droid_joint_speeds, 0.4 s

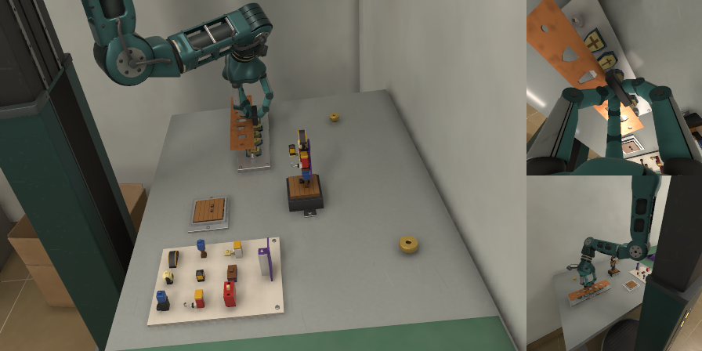R joints -26 -8 102 41 -93 92, 274 176 76, 0 1 -100, 44 -90 -1, 6, tips 0 -7 148, 17 10 153, -6 4 149. Torso joints 782. Base. Camera 288 -851 622, -1 81 -58, 99 -8 -12

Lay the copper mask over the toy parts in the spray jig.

[0.01, -0.03, 0.01, 0.00, 0.03, 0.00, 0.86, 0.000, 0.000, 0.000, 0.000, 0.000, 0.000, 0.000, 0.000, 0.000, 0.000, 0.000, 0.000, 0.000]
